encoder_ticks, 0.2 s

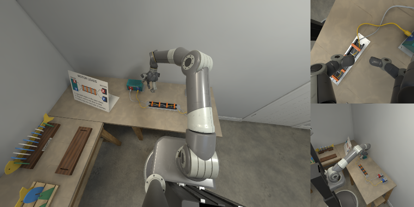R joints -4 58 33 72 -38 85 -24, 589 297 970, -35 11 -93, 80 56 -23, 33, tips 0 -29 158, 30 124 158, 0 27 160, -30 123 159. Torso joints 838. Base. Camera 8 167 1693, 52 8 -85, 15 -99 0
2002,2712,2429,2862,1612,3016,1773,33,0,-29,158,30,124,158,0,27,160,-30,123,159,838,0,0,2048

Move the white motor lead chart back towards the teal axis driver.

1971,2743,2427,2767,1660,3076,1850,33,0,-29,158,30,125,157,0,27,160,-30,126,156,838,0,0,2048
